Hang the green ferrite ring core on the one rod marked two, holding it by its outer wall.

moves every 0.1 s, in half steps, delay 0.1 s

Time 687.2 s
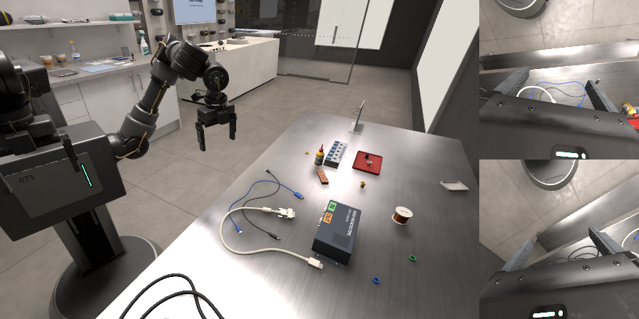C533 R394578351500600500577500564110e321521361 L481596421500600500577500564110e442533472

hold
B500500502
B500500508
B500500517
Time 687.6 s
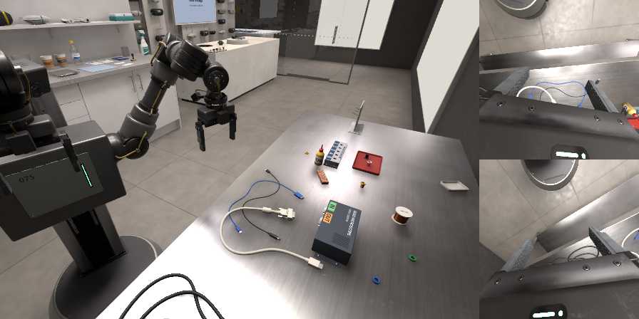C533 R394578351500600500577500564110e321521361 L481596422500600500577500564110e442533472

B500500526
L501500503 B500500533
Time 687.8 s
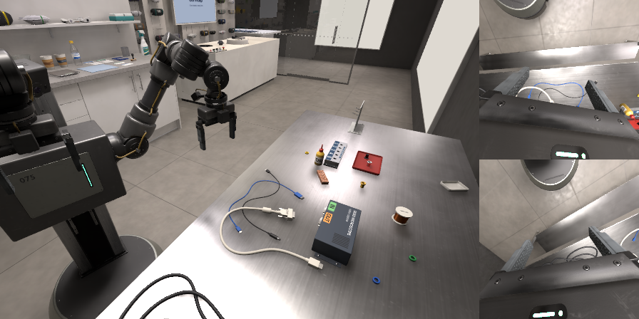C533 R395578352500600500575500566110e322521361 L481596424500600500576500565110e441533474

B500500541
L499500502 B500500549
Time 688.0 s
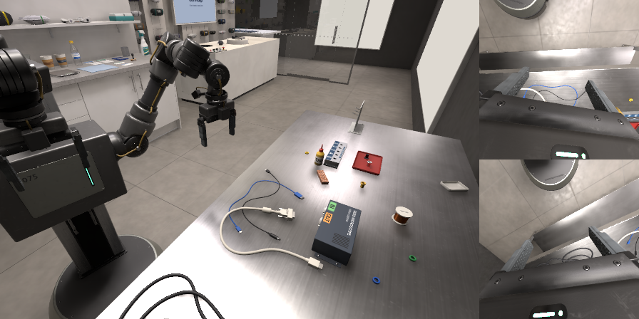C533 R399578355500600500572500569110e325521361 L481596431500600500573500569110e439533479

L499500502 B500500556
R501500503 B500500563
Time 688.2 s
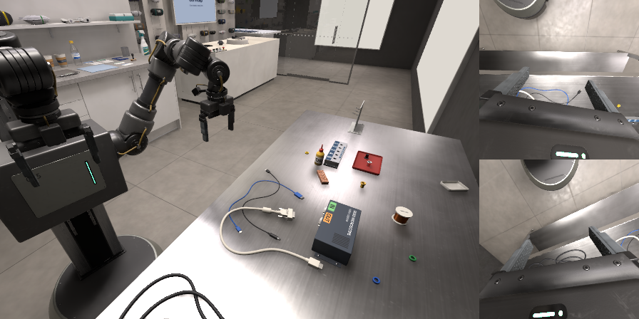C533 R404579361500600500566500575110e332521360 L479596444500600500566500575110e432533491

B500500568
L499500502 B500500573
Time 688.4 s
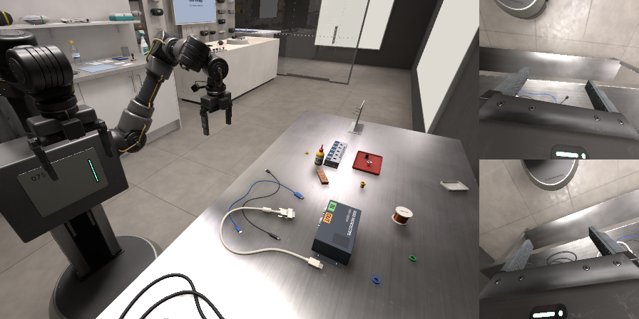C533 R409579366500600500561500579110e335522360 L478596454500600500561500579110e429533495

B500500577
L499498502 B500500581
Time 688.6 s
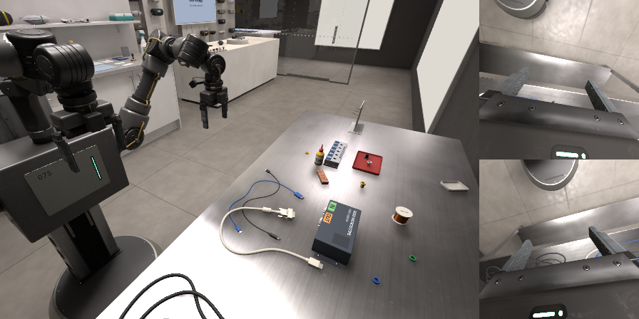C533 R414579375500600500552500585110e342522361 L474596469500600500553500585110e422533505

B500500585
B500500587
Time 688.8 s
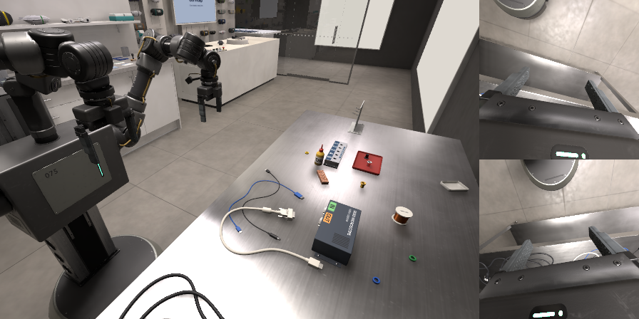C533 R421579387500600500540500592110e353522364 L466596490500600500540500592110e406533519

B500500588
R499498502 B500500588
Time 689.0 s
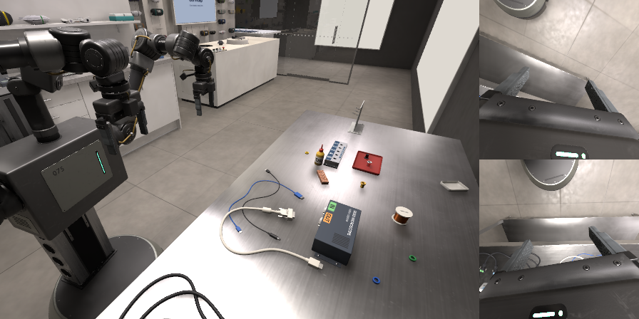C533 R425579399500600500528500596110e361522367 L457596506500600500528500596110e394533528

L498500499 B500500588
B500500587
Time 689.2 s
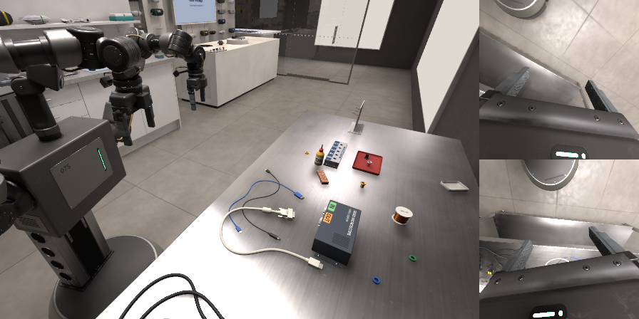C533 R427579408500600500519500598110e364522369 L449596517500600500519500598110e387533532

B500500585
B500500582
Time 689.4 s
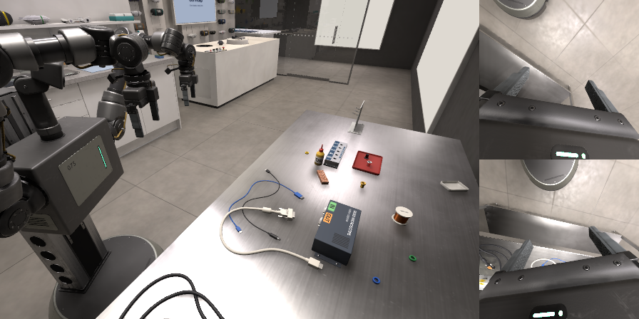C533 R428578420500600500506500600110e371522374 L436596531500600500506500600110e373533538

B500500578
B500500572
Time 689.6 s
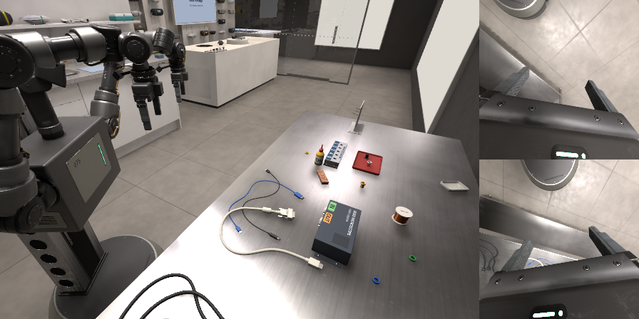C533 R428578431500600500494500600110e377522379 L423596543500600500494500600110e359533542

R501500498 B500500568
B500500561
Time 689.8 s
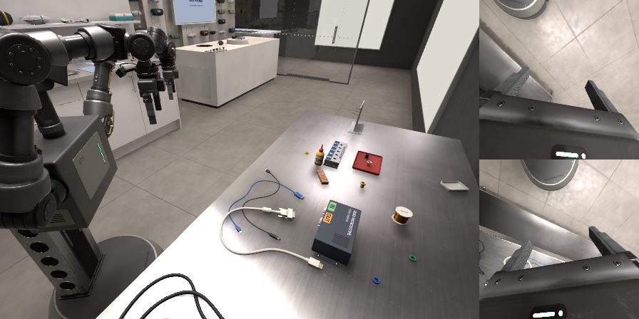C533 R427578444500600500481500598110e383522386 L407596554500600500482500598110e341533545

B500500556
R499500497 B500500548
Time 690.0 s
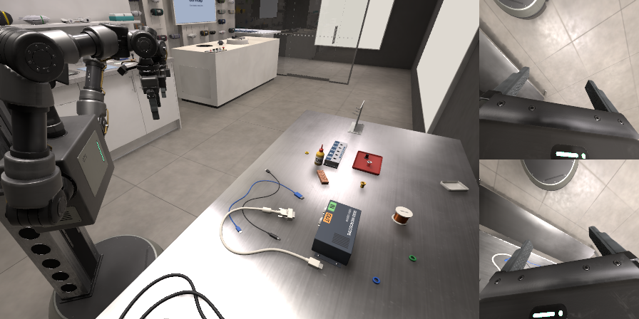C533 R425578450500600500475500597110e385522388 L398596558500600500475500597110e336533545

L503500499 B500500541
B500500532
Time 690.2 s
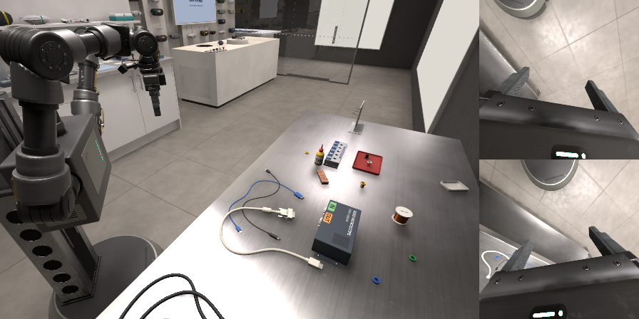C533 R423578457500600500468500595110e387522392 L388596563500600500468500595110e327533545

R501500498 B500500524
L501498498 B500500516
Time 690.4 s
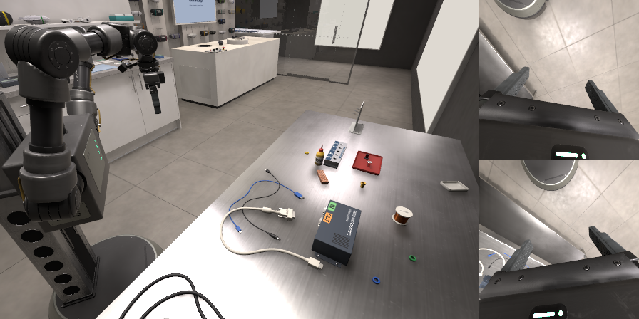C533 R421578461500600500463500593110e389522395 L381596566500600500463500593110e322533545

R502500497 L504498498 B500500508
B504500502
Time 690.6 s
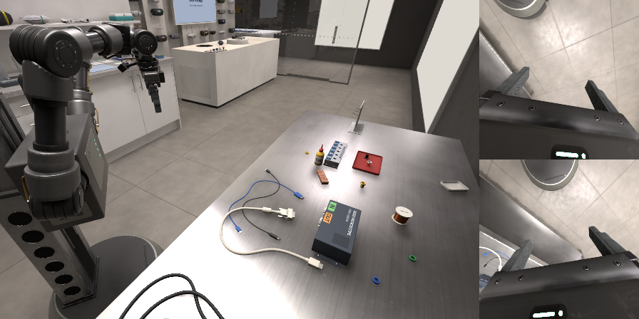C533 R421578463500600500461500592110e390522396 L378596567500600500461500592110e319533544

B513500500
B525500499
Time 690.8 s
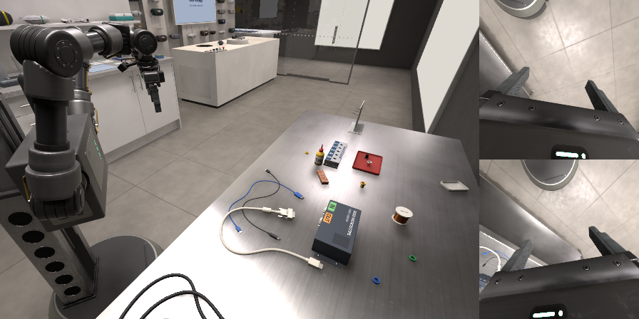C533 R421578463500600500460500592110e390521397 L378596567500600500461500592110e319533544

B536500499
L505504503 B547500499
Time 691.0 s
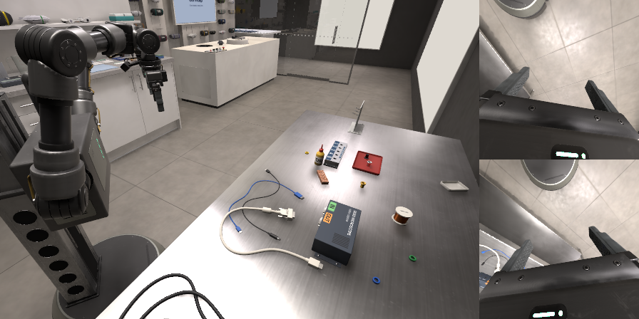C533 R426578466500600500460500592110e398521400 L383595569501600500461500592110e327533548

B555500500
B562500500
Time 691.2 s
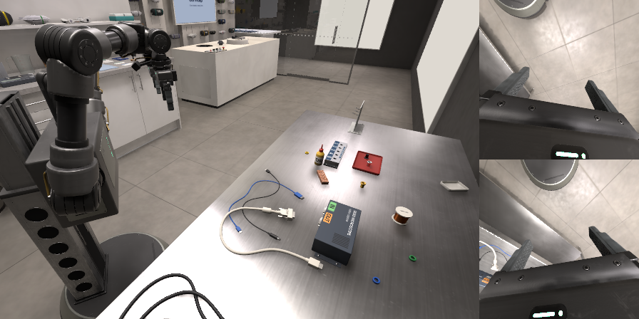C533 R433578469500600500461500592110e403521402 L390596572500600500461500592110e331533550

B566500500
B571500500
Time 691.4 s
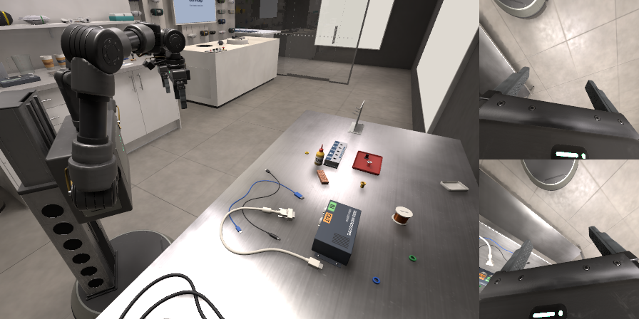C533 R445578473500600500461500592110e414521407 L402596577500600500461500592110e343533555

B571500500
B571500499
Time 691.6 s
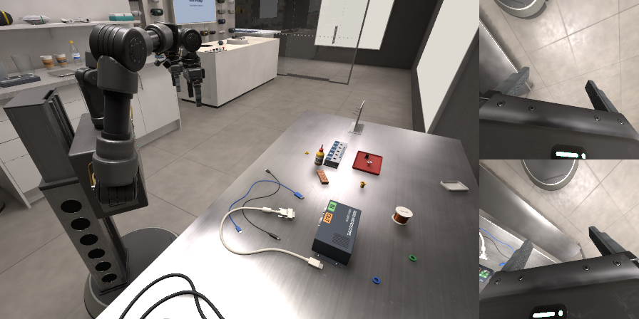C533 R458579479500600500461500592110e427521412 L415596583500600500461500592110e356533560

B567500499
B562500500
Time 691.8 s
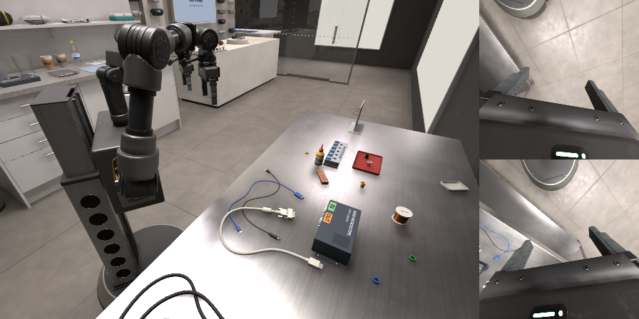C533 R472579485500600500461500592110e441521418 L429596589500600500461500592110e369533566

B555500500
B547500500
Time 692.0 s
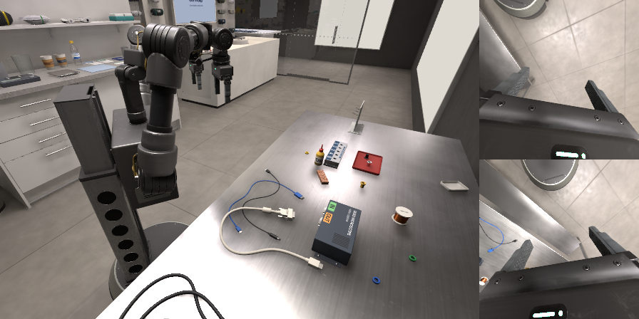C533 R484579490500600500461500592110e453521423 L441596594500600500461500592110e381533571

B536500500
B526500500
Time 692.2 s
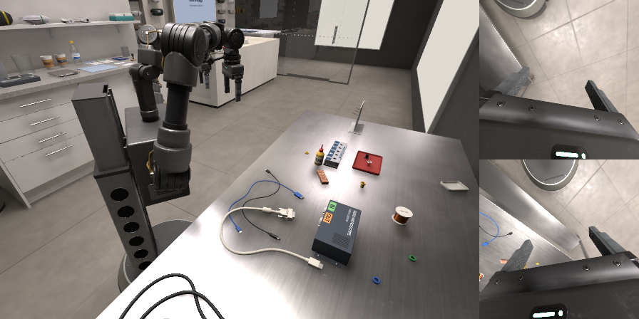C533 R495579495500600500461500592110e465521428 L452596599500600500461500592110e394533576

B514500500
B505500498
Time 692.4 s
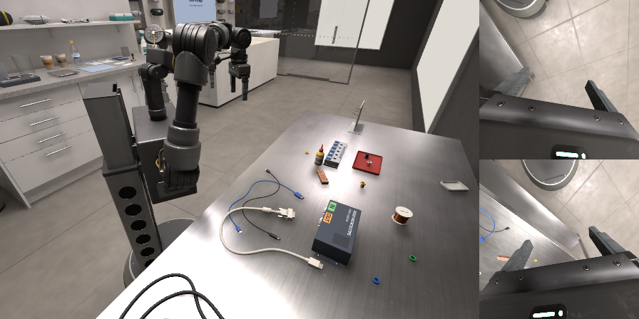C533 R499579496500600500461500592110e467521429 L456596600500600500461500592110e396533577

B500500494
B499500488
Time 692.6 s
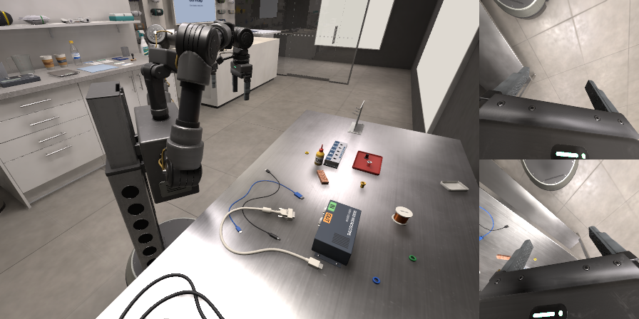C533 R500579497500600500461500592110e469521430 L457596600500600500461500592110e398533578

B499500481
B500500473
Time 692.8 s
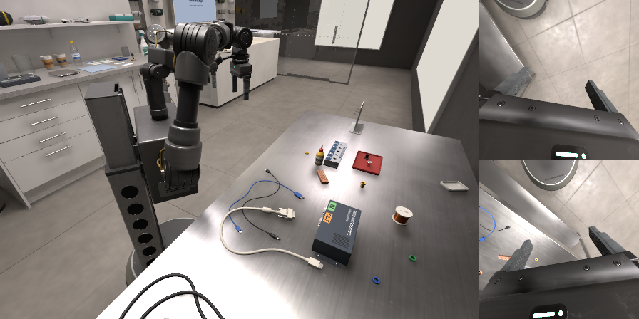C533 R500578495500600500462500593110e468521429 L458596600500600500462500593110e399533578

B500500466
L501500498 B500500460
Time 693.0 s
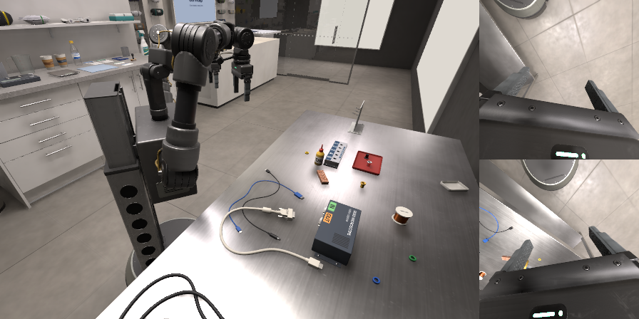C533 R502578491500600500467500594110e466521425 L465596597500600500467500594110e406533579

B500500455
L501498498 B500500449
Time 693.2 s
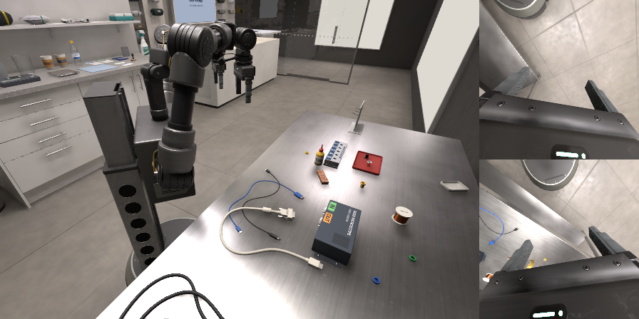C533 R503578486500600500472500596110e464521422 L473596594500600500472500596110e414533579

R501500498 B500500443
L501500498 B500500437
